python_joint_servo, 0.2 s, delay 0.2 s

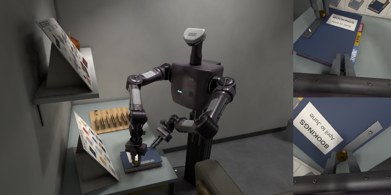R joints 89 2 -110 60 -72 8 -57, 547 -3 56, 0 -1 -100, -46 89 -1, 23. L joints 70 14 -130 117 23 -89 -81, 370 -47 52, 77 -16 -61, -20 -98 0, 7. Torso joints 740. Base. Camera 1115 687 834, -63 -67 -40, -73 69 0
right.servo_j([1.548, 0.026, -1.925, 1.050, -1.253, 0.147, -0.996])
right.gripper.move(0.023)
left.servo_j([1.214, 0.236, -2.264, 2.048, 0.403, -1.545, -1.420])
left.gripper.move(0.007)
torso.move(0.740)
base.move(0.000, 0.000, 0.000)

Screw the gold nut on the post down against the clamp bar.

right.servo_j([1.534, 0.035, -1.906, 1.054, -1.257, 0.121, -0.038])
right.gripper.move(0.000)
left.servo_j([1.201, 0.241, -2.263, 2.036, 0.400, -1.533, -1.425])
left.gripper.move(0.009)
torso.move(0.743)
